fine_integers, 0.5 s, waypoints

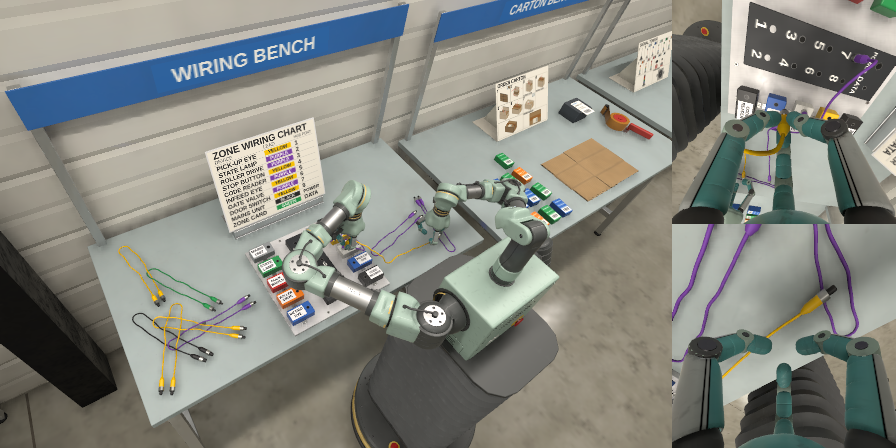R 378 -205 63, 0 0 -100, -93 -37 0, 30, tips 0 -23 133, 19 12 133, -20 12 133. L 456 157 187, 0 0 -100, 72 69 0, 9, tips 0 12 147, 10 -6 147, -11 -7 146. Base. Camera -163 764 1332, 48 -42 -77, -58 -81 9
37793,-20530,6323,25978,-17618,-40,3010,0,-2326,13278,1946,1163,13253,-2011,1162,13282,45631,15675,18707,12306,28895,-27,864,0,1182,14678,1044,-618,14732,-1096,-698,14618,0,0,0

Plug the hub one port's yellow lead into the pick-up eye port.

37815,-20606,6295,25978,-17621,-58,2969,0,-2320,13278,1974,1131,13270,-2000,1163,13289,42255,23644,16658,8920,30140,6,0,0,-108,14045,-667,424,13694,341,153,13768,3,-18,-3
